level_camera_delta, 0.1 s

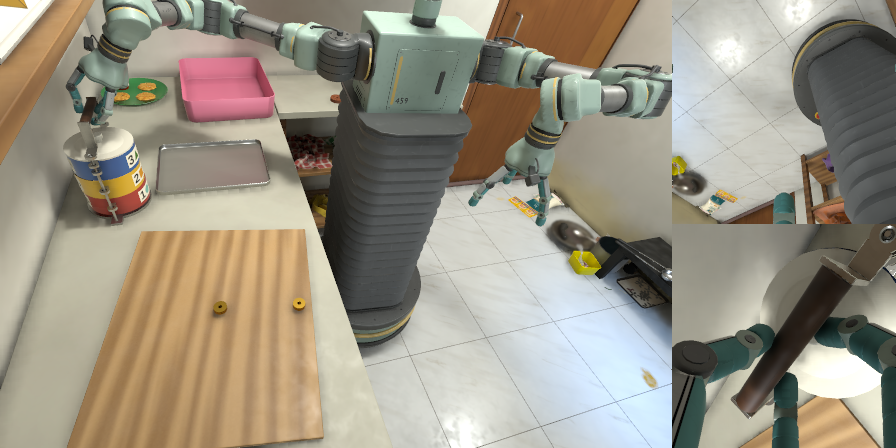R -524 462 799, -53 83 -16, 80 55 25, 35, tips 0 -16 149, 25 16 147, -25 16 147. L 438 495 640, 0 100 0, -98 0 -18, 142, tips 0 82 147, 71 -41 147, -71 -41 147. Base. Camera 732, 7 69 72, 99 -10 0

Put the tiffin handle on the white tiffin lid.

R500503500500500500485t500504499i500497500m500498500 L500500500 B500500500
